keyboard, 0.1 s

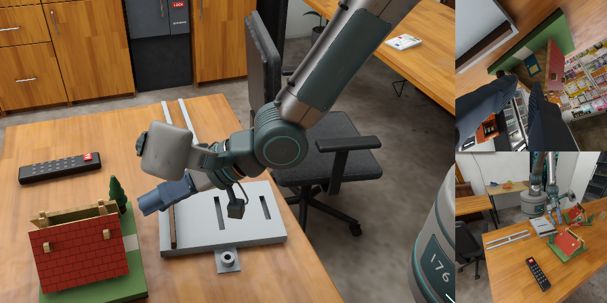R -127 492 472, -82 58 1, -40 -55 -74, 22. Base. Camera 608, 0 63 78, 100 0 0

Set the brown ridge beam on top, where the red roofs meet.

> d2 f1 w3 k3 e3 l4
